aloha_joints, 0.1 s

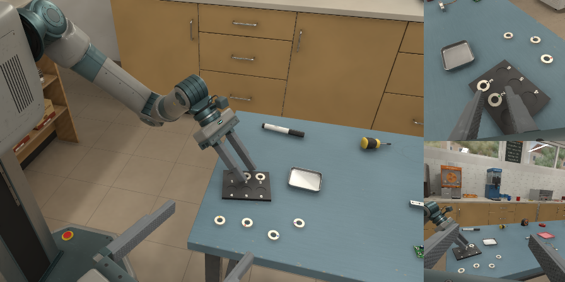R joints 37 45 -10 97 -63 63 -44, 666 -253 267, 37 93 -7, 92 -38 -7, 128. L joints 31 23 -26 120 -153 90 19, 669 144 27, 65 -25 -72, -36 -93 0, 40. Torso joints 672. Camera 755 -550 687, -20 76 -62, 97 25 0
[0.534, 0.394, -0.461, 2.095, -2.679, 1.575, 0.339, 0.31, 0.651, 0.794, -0.179, 1.701, -1.096, 1.096, -0.766, 1.00, 0.672]

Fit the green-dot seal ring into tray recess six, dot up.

[0.533, 0.394, -0.462, 2.094, -2.679, 1.575, 0.339, 0.15, 0.651, 0.794, -0.179, 1.701, -1.095, 1.096, -0.766, 1.00, 0.672]
